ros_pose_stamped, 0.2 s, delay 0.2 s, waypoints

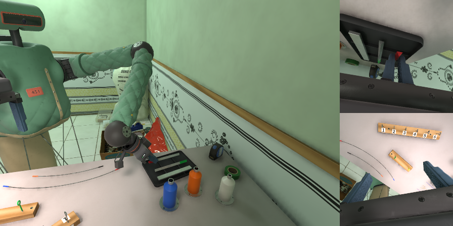R 588 -437 285, 0 0 -100, 0 -100 0, 110. L 816 -88 41, 43 50 -75, -77 63 -1, 9. Camera 1034 -612 499, -27 88 -40, 95 32 6
right_pose: {position: {x: 0.5882, y: -0.4368, z: 0.2854}, orientation: {x: -1.000, y: -0.001, z: 0.001, w: 0.001}}
right_gripper: {position: 0.1100}
left_pose: {position: {x: 0.8161, y: -0.0879, z: 0.0410}, orientation: {x: -0.402, y: 0.845, z: 0.146, w: 0.321}}
left_gripper: {position: 0.0088}

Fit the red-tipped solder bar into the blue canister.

right_pose: {position: {x: 0.5882, y: -0.4364, z: 0.2855}, orientation: {x: -1.000, y: -0.001, z: 0.001, w: 0.001}}
left_pose: {position: {x: 0.8316, y: -0.1174, z: 0.1214}, orientation: {x: -0.467, y: 0.857, z: 0.069, w: 0.207}}
left_gripper: {position: 0.0000}
